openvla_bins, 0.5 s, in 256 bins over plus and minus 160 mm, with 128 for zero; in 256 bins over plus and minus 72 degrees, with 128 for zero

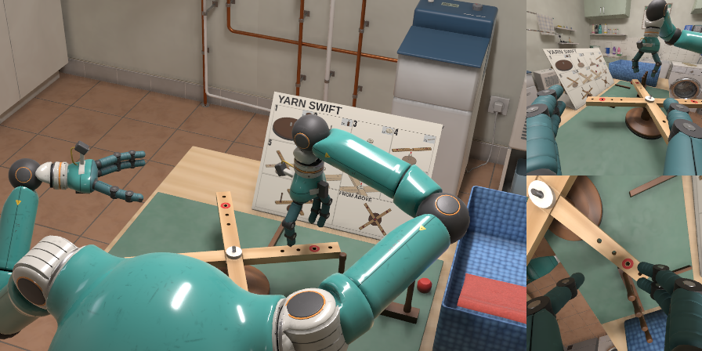R 89 109 1671, -1 81 58, 63 -45 63, 70, tips 0 -49 146, 12 38 147, -12 38 147. L -272 4 1732, 99 2 13, 9 57 -82, 126, tips 0 75 145, 12 -74 147, -12 -74 147. Base. Camera 1225, 2 -82 -57

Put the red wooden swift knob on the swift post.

213 128 132 128 116 121 97 128 133 128 128 125 128 128 125 128 128 128 128 128 128 128 255 128 128 128 128 128 128 128 128 128 128 128 128
